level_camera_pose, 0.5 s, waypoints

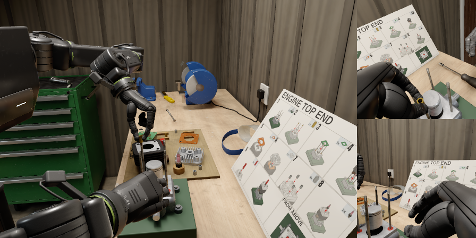R -73 287 400, -4 63 78, 87 -36 34, 11, tips 13 27 105, 18 51 105, 3 51 105, -10 52 102, -23 53 92. L -101 257 572, -6 92 -39, -98 1 18, 0, tips 13 -31 104, 13 -49 105, 6 -37 54, -8 -35 49, -18 -35 44. Base. Camera 462, -1 35 94, 100 4 0
R482572350496563578587464534011t500500500i500500500m500500500r500500500l500500500 L475564393494592461402501518000t500500500i500500500m500500500r500500500l500500500 B500500500

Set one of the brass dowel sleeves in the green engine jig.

Ri500501500 L475576393493591460402501519001t501493498i501506498
